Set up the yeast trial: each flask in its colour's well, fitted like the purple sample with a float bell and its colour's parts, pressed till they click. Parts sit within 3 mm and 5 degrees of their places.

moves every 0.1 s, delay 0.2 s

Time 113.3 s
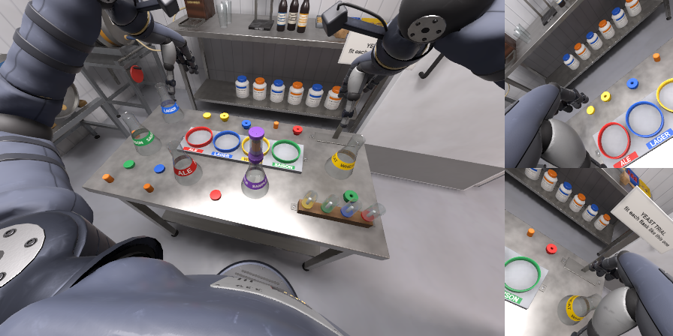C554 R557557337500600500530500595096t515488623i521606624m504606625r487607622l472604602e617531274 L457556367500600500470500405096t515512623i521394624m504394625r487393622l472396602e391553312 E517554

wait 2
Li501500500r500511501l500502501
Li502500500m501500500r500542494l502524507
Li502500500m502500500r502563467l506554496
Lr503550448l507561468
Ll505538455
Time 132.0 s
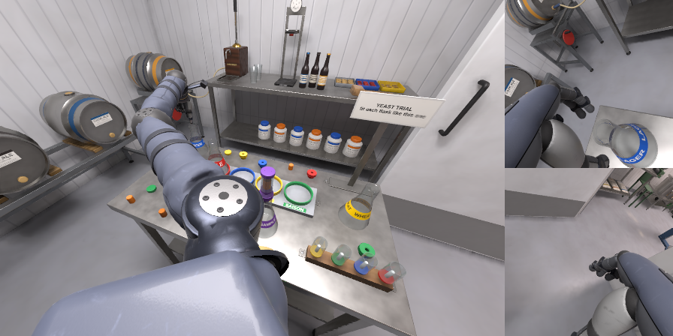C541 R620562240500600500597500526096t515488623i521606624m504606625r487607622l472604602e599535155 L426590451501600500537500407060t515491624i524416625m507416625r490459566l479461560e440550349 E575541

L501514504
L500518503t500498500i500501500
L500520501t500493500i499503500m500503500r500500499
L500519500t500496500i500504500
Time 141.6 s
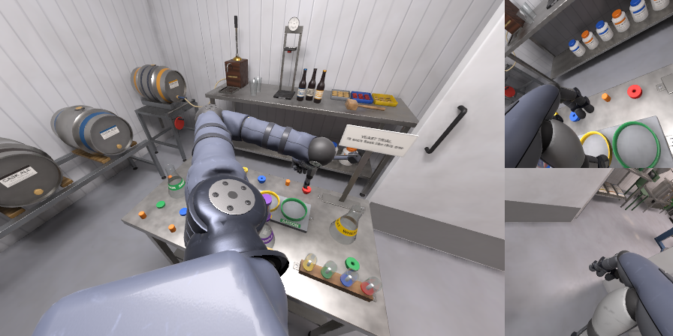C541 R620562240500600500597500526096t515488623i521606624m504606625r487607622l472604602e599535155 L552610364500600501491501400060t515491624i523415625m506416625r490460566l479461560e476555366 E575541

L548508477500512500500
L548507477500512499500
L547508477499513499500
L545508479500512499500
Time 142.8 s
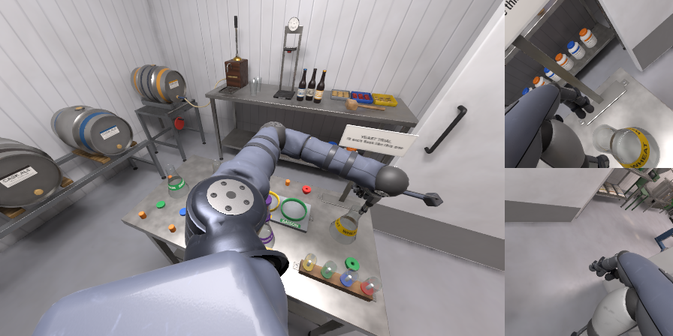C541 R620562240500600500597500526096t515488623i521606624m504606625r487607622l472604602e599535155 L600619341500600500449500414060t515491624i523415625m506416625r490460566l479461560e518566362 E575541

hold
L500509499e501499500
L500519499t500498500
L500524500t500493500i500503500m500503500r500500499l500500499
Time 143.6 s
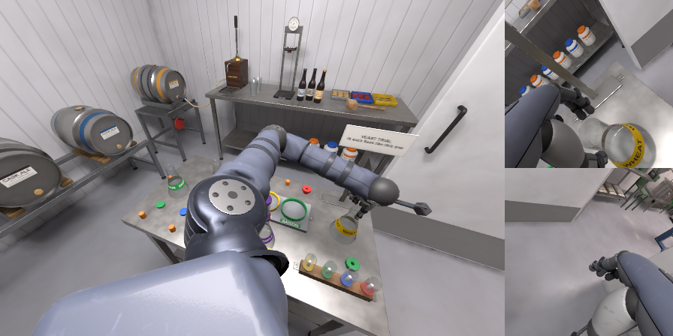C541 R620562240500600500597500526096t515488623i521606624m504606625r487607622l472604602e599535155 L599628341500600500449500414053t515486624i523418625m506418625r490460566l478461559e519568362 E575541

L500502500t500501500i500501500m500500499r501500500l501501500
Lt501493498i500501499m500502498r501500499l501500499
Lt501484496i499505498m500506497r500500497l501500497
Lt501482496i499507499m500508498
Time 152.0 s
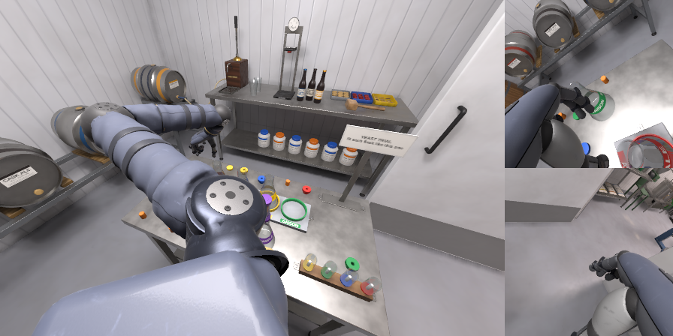C541 R620562240500600500597500526096t515488623i521606624m504606625r487607622l472604602e599535155 L450610402500600500597500477059t515490624i524416625m506416625r490459566l479461559e427542334 E575541

L461506502500481500500
L459507501500481500500
L456508500500481500500
L454508499500482500500
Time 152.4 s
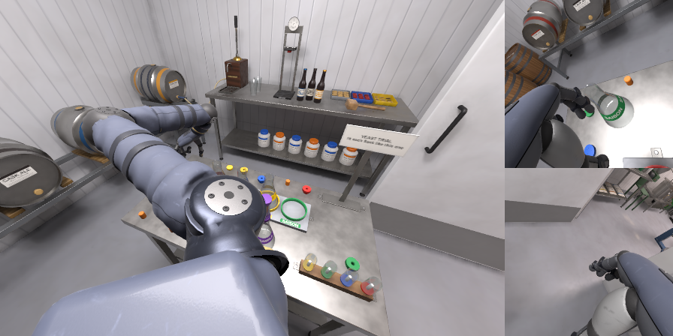C541 R620561240500600500597500526096t515488623i521606624m504606625r487607622l472604602e599535155 L434612403500600500600500506059t515490624i524416625m506416625r490459566l479461559e426544334 E575541

L452509497500487501500
L454510496500493501500
L464510497501497500500
L477509497501499500500
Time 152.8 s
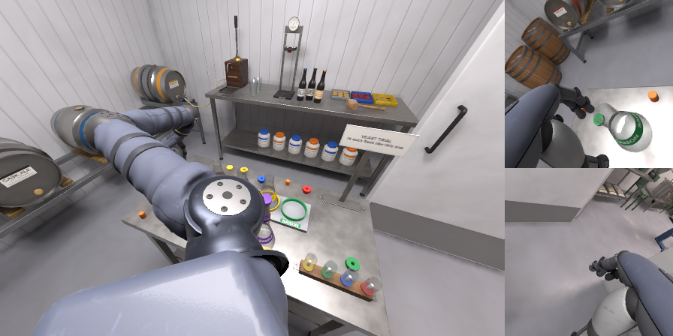C541 R620561240500600500597500526096t515488623i521606624m504606625r487607622l472604602e599535155 L414616402500600500596500528059t515490624i524416625m506416625r490459566l479461559e426546333 E575541

L489506498
hold
hold
hold
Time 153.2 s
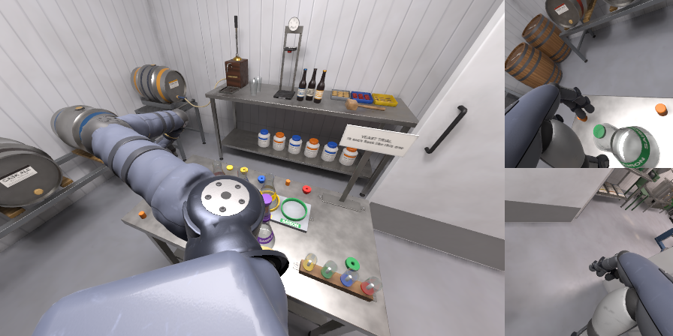C541 R620561240500600500597500526096t515488623i521606624m504606625r487607622l472604602e599535155 L405619402500600500595500530059t515490624i524416625m506416625r490459566l479461559e425548332 E575541

L500509501
L500518502t500499500i500501500
L500524502t500494500i500503500m500502500
L500524501499500501500t500496500i500504500m500503500
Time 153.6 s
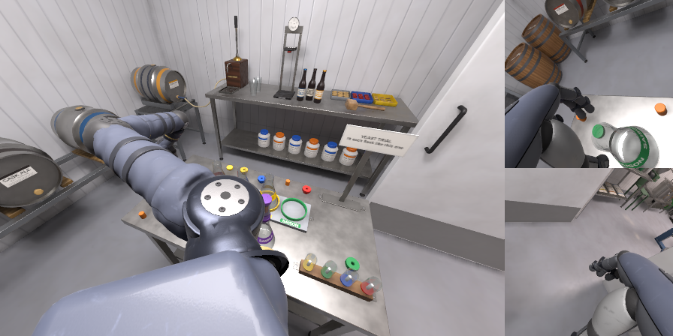C541 R620561240500600500597500526096t515488623i521606624m504606625r487607622l472604602e599535155 L405622402500600501595500530059t515490624i524416625m506416625r490459566l479461559e425549332 E575541

L500519500t500489500i500511500m500511500
R500500499 L500513500500500500500t500489500i500512500m500512500
L500506500t500489500i500512500m500511500
Lt500492500i500504500m500503500
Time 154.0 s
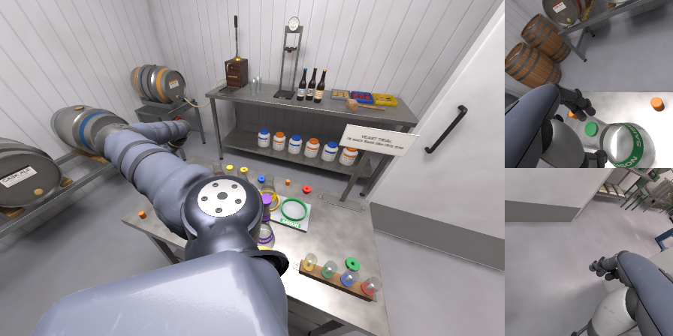C541 R620561240500600500597500526096t515488623i521606624m504606625r487607622l472604602e599535155 L405630402499600500595501530049t515485624i524422625m506421625r490459566l479461559e426554334 E575541

Lt500497499i499501499
Lt501488497i499505499m500505498r500500498l500500498
Lt502480495i498510498m499510497r500500497l501500497
Lt502479495
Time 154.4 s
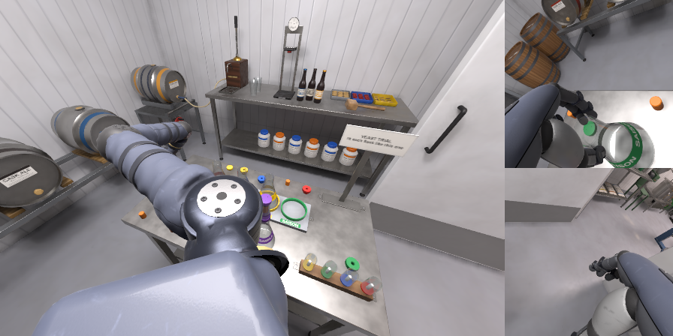C541 R620561240500600500597500526096t515488623i521606624m504606625r487607622l472604602e599535155 L405632403500600500595500530036t515479624i524428625m506427625r490459566l479461559e426554335 E575541

L500499499t502478494i498512497m500512496r500500497l501499497
L500490499t502478494i499512497m500512497r500500497
L501479500l500500498
L507465502t501478494r500499497l500500498
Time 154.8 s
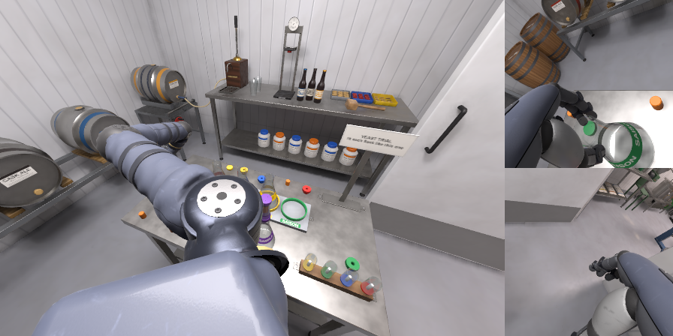C541 R620561240500600500597500526096t515488623i521606624m504606625r487607622l472604602e599535155 L405631402500600500595500530034t515478624i524429625m506428625r490459562l479460556e427554335 E575541

L515454504
L522450506500504500500r500499497l500499498
L528451508500508500500
L532454508500513500500e501482498
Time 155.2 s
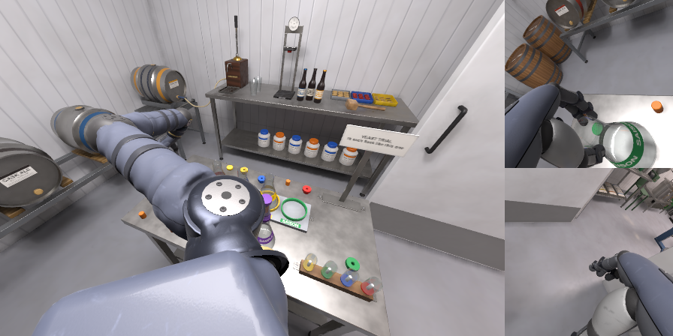C541 R620561240500600500597500526096t515488623i521606624m504606625r487607622l472604602e599535155 L410616404500600500596500529034t515478624i524430625m506428625r490459559l479460553e426548334 E575541

L534456508500516499500r500499498l500499499
L536457507500518499500
L538459506500519500500
L540462504500519500500
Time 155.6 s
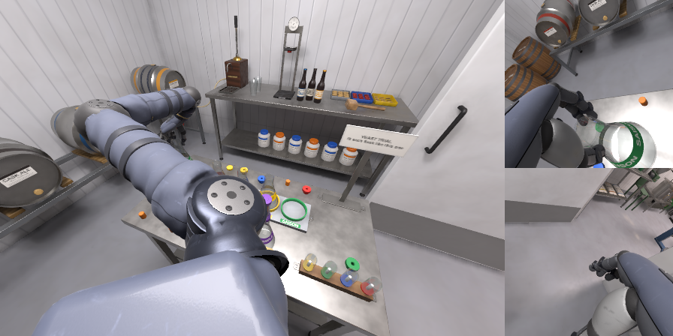C541 R620562240500600500597500526096t515488623i521606624m504606625r487607622l472604602e599535155 L423597407500600500600500509034t515478624i524430625m506428625r490458556l478459552e426540332 E575541

L540465503500519500500
L539467501500520499500
L538470500500520499500
L538472498500519500500
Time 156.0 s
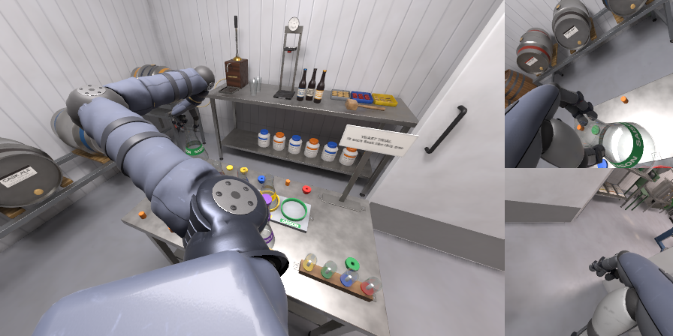C541 R620562240500600500597500526096t515488623i521606624m504606625r487607622l472604602e599535155 L440581409499600500598501481034t515478624i524430625m506428625r490458556l478459551e428533332 E575541

L539474497500519500500
L539477495500520500500
L539479494500520499500
L538480493500519499500
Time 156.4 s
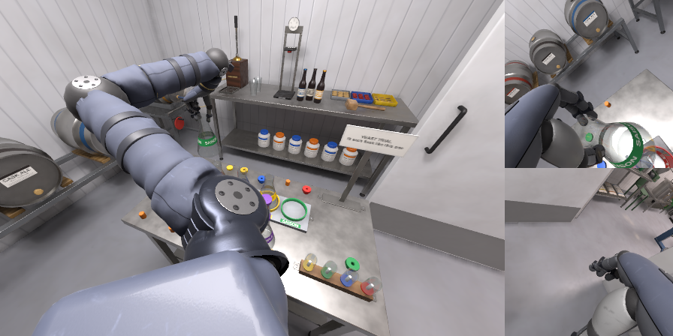C541 R620562240500600500597500526096t515488623i521606624m504606625r487607622l472604602e599535155 L457569408499600500589501453034t515478624i524430625m506428625r490458556l478459551e430529332 E575541

L538482492500519500500
L538484491500520500500
L538486491500520499500
L537488490500519499500
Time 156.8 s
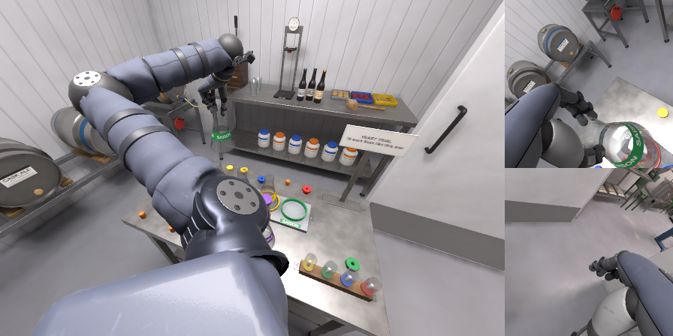C541 R620562240500600500597500526096t515488623i521606624m504606625r487607622l472604602e599535155 L471562405499600500574501433034t515478624i524430625m506428625r490458556l478459551e431528334 E575541

L537490488500519500500e506496505
L537492488500520500500e507491503
L537494487500520500500e507494504
L537497486500519499500
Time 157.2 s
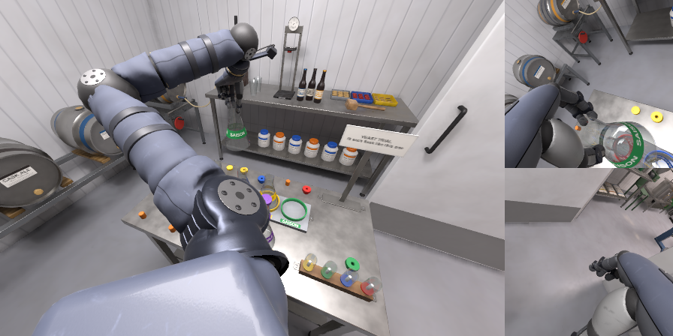C541 R620562240500600500597500526096t515488623i521606624m504606625r487607622l472604602e599535155 L489557400499600500548501412034t515478624i524430625m506428625r490458556l478459551e434527336 E575541

L537499486499519499500
L536502486499520499500
L536505485500520500500
L535508484500519500500
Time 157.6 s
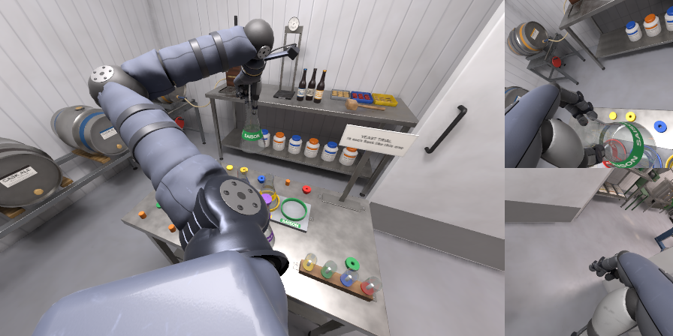C541 R620561240500600500597500526096t515488623i521606624m504606625r487607622l472604602e599535155 L505556394500600500521500402034t515478624i524430625m506428625r490458556l478459551e437526339 E575541

L535511483500519499500
L535516482500519499500
L534521482500520500500
L533527481500520500500
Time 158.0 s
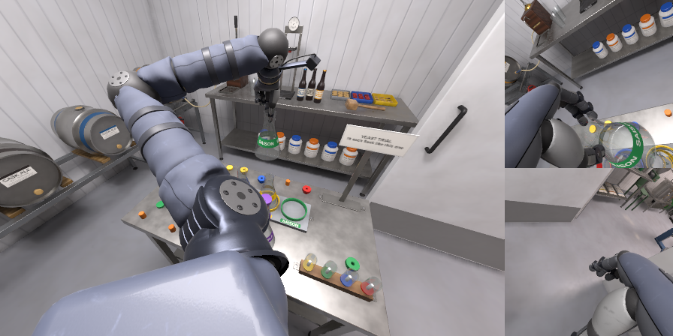C541 R620561240500600500597500526096t515488623i521606624m504606625r487607622l472604602e599535155 L520560387500600500492500400034t515478624i524430625m506428625r490458556l478459551e440529344 E575541

L533531481500519500500
L532536480500519499500
L531541480500518499500
L528544481500516500500
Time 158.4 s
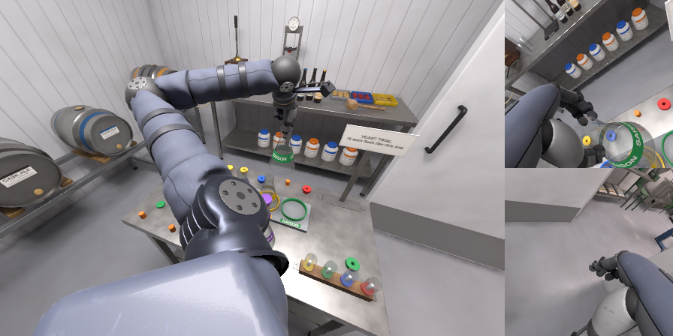C541 R620561240500600500597500526096t515488623i521606624m504606625r487607622l472604602e599535155 L535572379499600500464500407034t515478624i524430625m506428625r490458556l478459551e445533349 E575541

L524547482500513500500
L521549484500508499500
L518551486
L514550489
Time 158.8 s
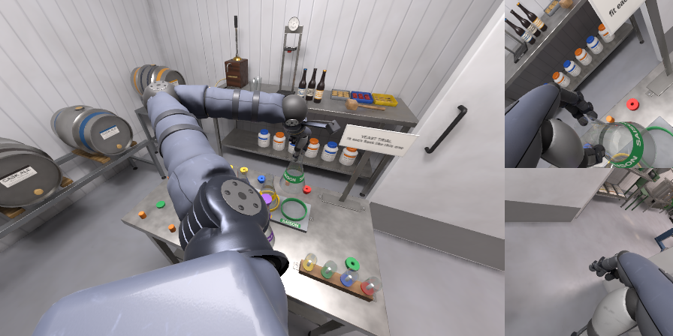C541 R620561240500600500597500526096t515488623i521606624m504606625r487607622l472604602e599535155 L546592371500600500445500417034t515478624i524430625m506428625r490458556l478459551e450536354 E575541

L510547491500500500500
L505536495
L502525497
L500512499t501478494i498512497m501512495r500499500
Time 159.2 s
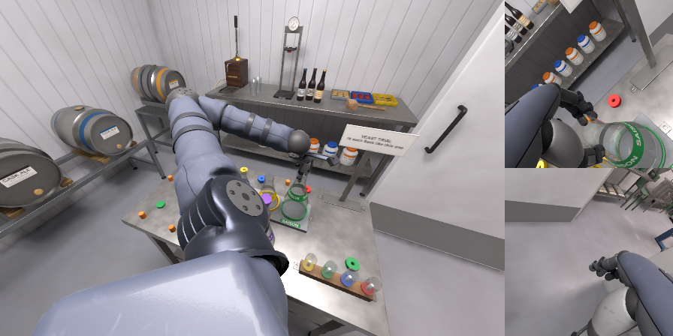C541 R620561240500600500597500526096t515488623i521606624m504606625r487607622l472604602e599535155 L551613367500600500444500417034t515478624i524430625m506428625r490458556l478459551e459542359 E575541

hold
hold
hold
hold
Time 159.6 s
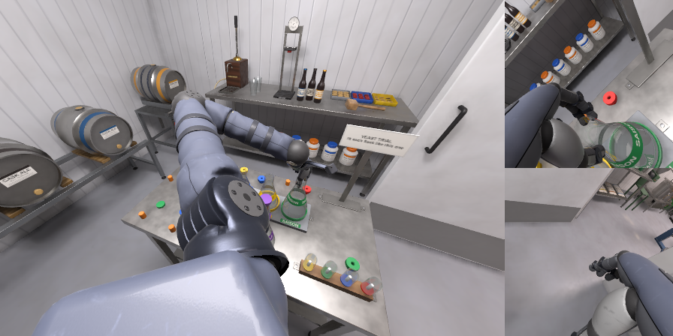C541 R620561240500600500597500526096t515488623i521606624m504606625r487607622l472604602e599535155 L552618367500600500444500417034t515478624i524430625m507429625r490457556l478459551e462544361 E575541

hold
hold
L500498499
hold
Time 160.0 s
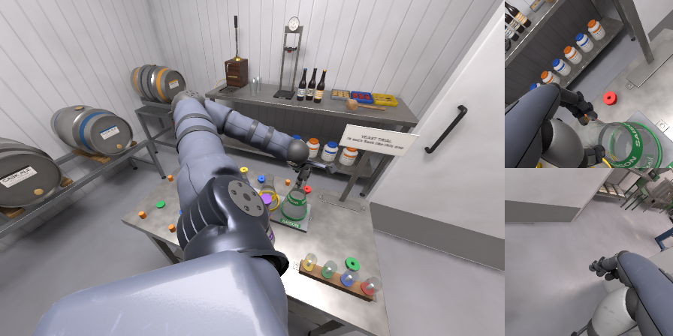C541 R620561240500600500597500526096t515488623i521606624m504606625r487607622l472604602e599535155 L552618367500600500444500417034t515478624i524430625m507429625r490457556l478459551e462544361 E575541

hold
hold
L500505501
L500511502
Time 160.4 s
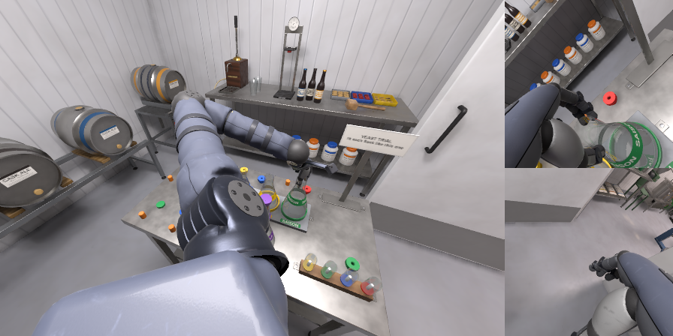C541 R620561240500600500597500526096t515488623i521606624m504606625r487607622l472604602e599535155 L552618367500600500444500417034t515478624i524430625m507429625r490457556l478459551e462544361 E575541

L500514502
L500513501
L499511499
L499509498
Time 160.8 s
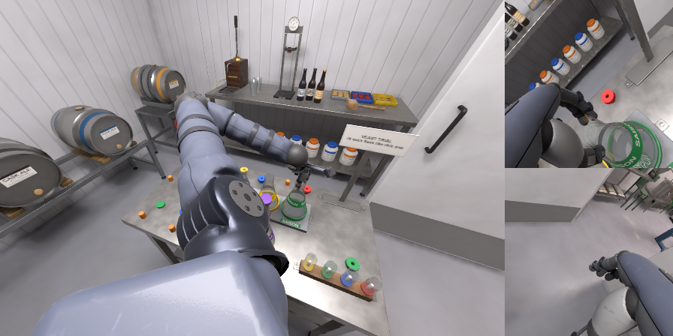C541 R620561240500600500597500526096t515488623i521606624m504606625r487607622l472604602e599535155 L552622367500600500444500417034t515478624i524430625m507429625r490457556l478459551e463544361 E575541

L499507499
L500507499t501483496i498508498m499509497
Lt500494499i499503499m500503499
Lt500501500i500499500m500499500
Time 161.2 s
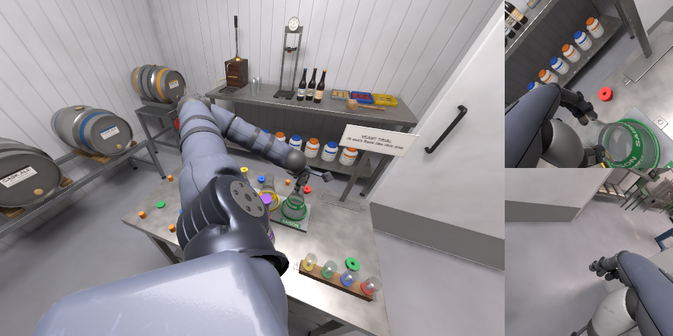C541 R620561240500600500597500526096t515488623i521606624m504606625r487607622l472604602e599535155 L552626367500600500444500417034t515478624i524430625m507428625r490457556l478459551e465546362 E575541

Lt500502500i500498500m501498500
Lt500503500i500497500m501497500
Lt500504500i500496500m500496500
Li500495500m500496500r500502503l500501501
Li500497500m499498500r500503504l501502505
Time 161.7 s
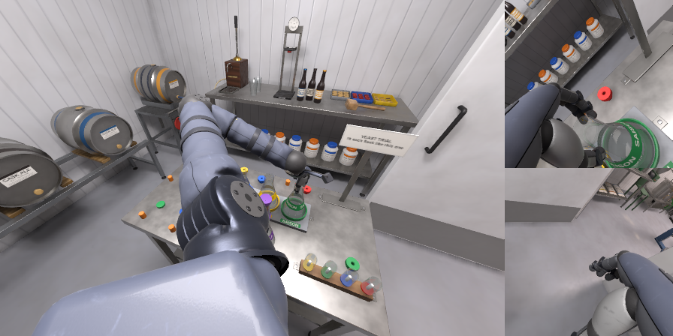C541 R620561240500600500597500526096t515488623i521606624m504606625r487607622l472604602e599535155 L552627367500600500444500417039t514481624i524427625m507426625r490457556l478459551e465546362 E575541

Lr500501505l500501504
Lt501500500r500501503l500501503
Lr500500502l500500502
Lr500500502
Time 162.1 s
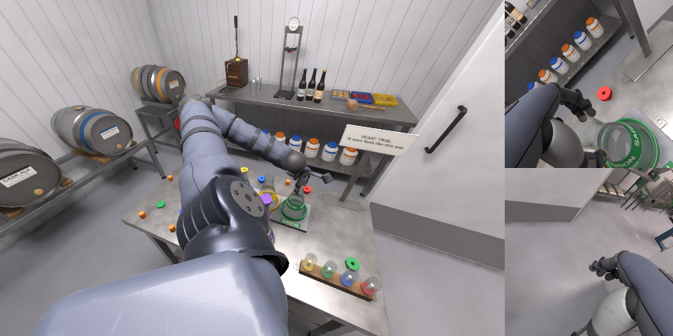C541 R620561240500600500597500526096t515488623i521606624m504606625r487607622l472604602e599535155 L552627367500600500444500417046t514484624i524423625m506422625r490459560l478460555e465546362 E575541

Lr500500502l501500502
L500499500t500504500i500495500m500496500r500500502
L500491500t500507500i500492500m500493500r500500502l500500502
L500482501499500500500t500507500r500500502l500500502
L500474502
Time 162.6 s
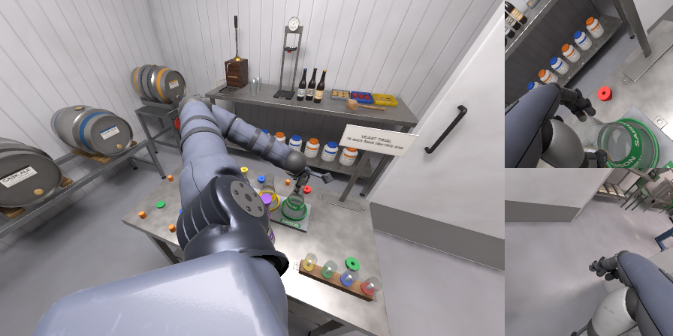C541 R620561240500600500597500526096t515488623i521606624m504606625r487607622l472604602e599535155 L552627367500600500444500417050t515486624i524420625m506420625r490459564l479461558e465546362 E575541

L501471505500501500500r500500501
L504472517500503500500
L508477531500505500500e496501498
L514490540500507500500
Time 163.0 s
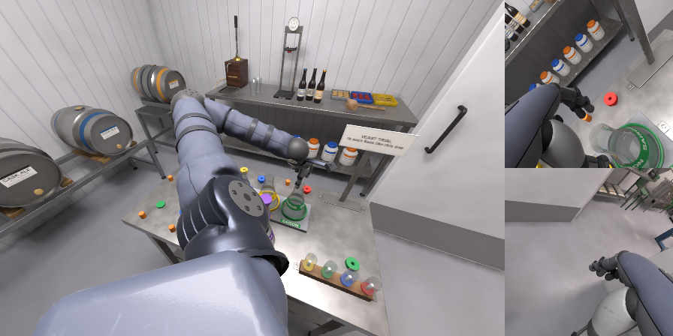C541 R620561240500600500597500526096t515488623i521606624m504606625r487607622l472604602e599535155 L552616369500600500443500418061t515491624i524415625m506416625r490459566l478461560e462543361 E575541

L518504543500507500500
L520520540500507500500
L522532534500507499500
L522541526500507500500
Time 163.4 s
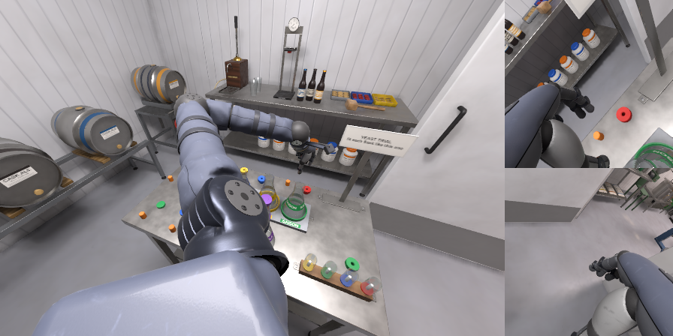C541 R620562240500600500597500526096t515488623i521606624m504606625r487607622l472604602e599536155 L558614386500600499435499424061t515491624i524415625m506415625r490459566l478461560e463545361 E575541

L521545520501507500500
L520548515501507500500
L519550511501507499500
L516549507501506499500
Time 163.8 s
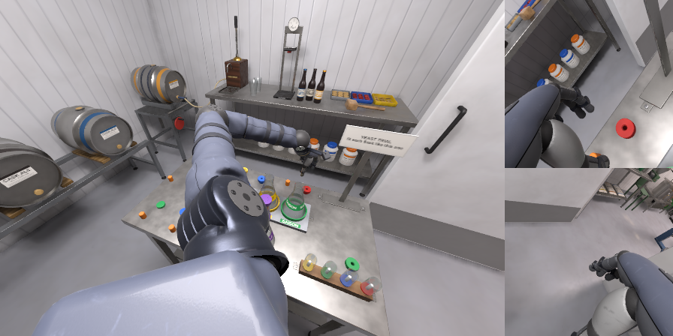C541 R620562240500600500597500526096t515488623i521606624m504606625r487607622l472604602e599536155 L567628395500600499429499430061t515491624i524415625m506415625r490459566l478461560e474554365 E575541

L513545503501506500500
L509535500500505500500
L505524499500504500500
L502512500
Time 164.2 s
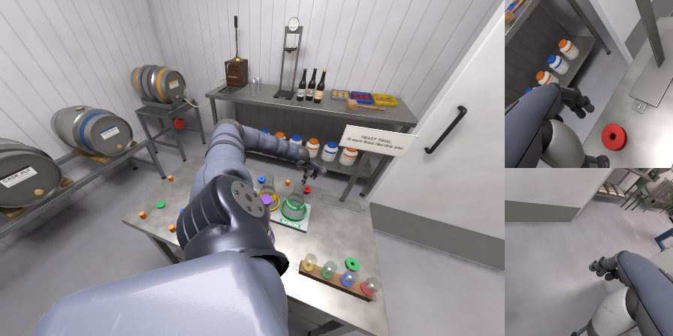C541 R620562240500600500597500526096t515488623i521606624m504606625r487607622l472604602e599535155 L574651399500600499421499438061t515491624i524415625m506415625r490459566l478461560e484565366 E575541

hold
hold
hold
L500507499
L500515499501500500500t500499500i500501500
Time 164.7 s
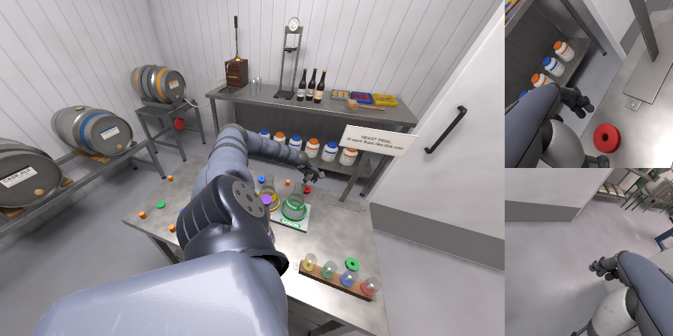C541 R620562240500600500597500526096t515488623i521606624m504606625r487607622l472604602e599536155 L575655399500600499420500440061t515491624i524415625m506415625r490459566l478461560e487569366 E575541

L500520499t500494500i499503500m500502500l500500499
L500520500t500496500i500504500m500503500l501500500
L500516499t500489500i500511500m500511500
L500511500t500489500i500512500m500512500
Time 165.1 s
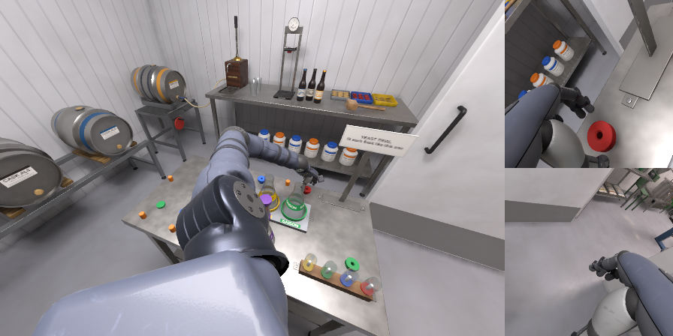C541 R620562240500600500597500526096t515488623i521606624m504606625r487607622l472604602e599536155 L575660399500600500420500440059t515490624i524416625m506416625r490459566l478461559e489572365 E575541

L500505500t500489500i500512500m500512500
Lt500501500i500499500m500500501
Lt500497499i500499499m500500499r500500499l500500499
Lt501492498i499501499m500501498r500500497l500500497
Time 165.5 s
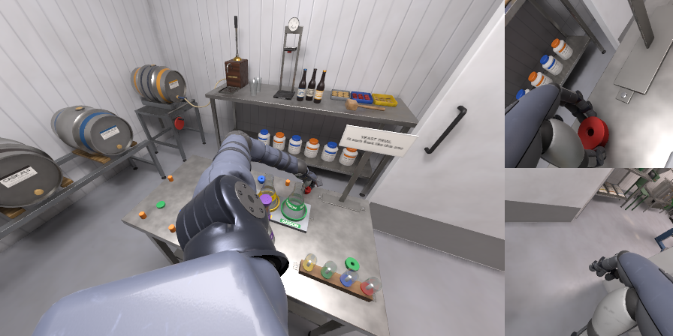C541 R620562240500600500597500526096t515488623i521606624m504606625r487607622l472604602e599536155 L575665399500600500420500440038t515481625i524428625m506427625r490459566l479461560e491575365 E575541

Lt501490498i499504499m500504498
Lr500500497l500500497
L500498500t500491499i500506500m500506499r500500497l500500498
L499490500500499500500l501499498
